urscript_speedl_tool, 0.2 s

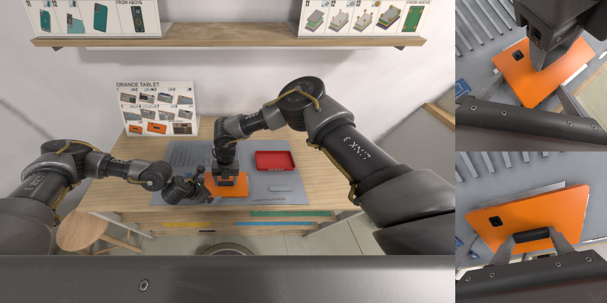R -9 634 316, 0 98 -19, 100 0 0, 69. L -80 642 290, 42 82 39, 67 1 -74, 110. Base. Head 0 52. Camera 669, 0 79 62, 100 0 0

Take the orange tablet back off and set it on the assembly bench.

speedl(in_tool([0.008, 0.013, -0.024, -0.03, 0.00, 0.02]), a=5) # right
rq_move(118) # right
speedl(in_tool([0.000, 0.000, 0.000, 0.00, 0.00, 0.00]), a=5) # left
rq_move(0) # left
set_base([0.000, 0.000, 0.00])
set_head([0.00, 0.00])
